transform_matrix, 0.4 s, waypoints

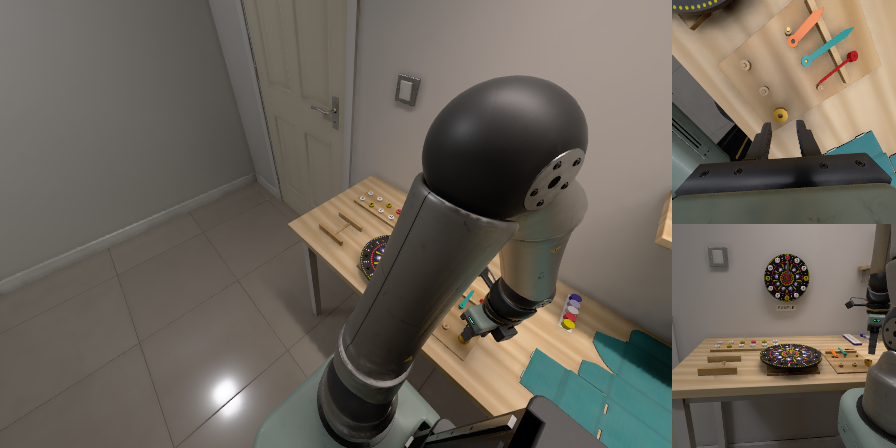R -58 -299 68, 0 0 -100, -47 -88 0, 35. Base. Camera -7 97 672, 53 -46 -72, -66 -76 0
matrix: 0.883 -0.469 0.000 -0.058 -0.469 -0.883 0.000 -0.299 0.000 0.000 -1.000 0.068; gripper: 0.035
base: 0.000 0.000 0.000

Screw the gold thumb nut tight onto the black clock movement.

matrix: 0.900 -0.436 0.001 -0.067 -0.436 -0.900 -0.002 -0.297 0.002 0.002 -1.000 0.044
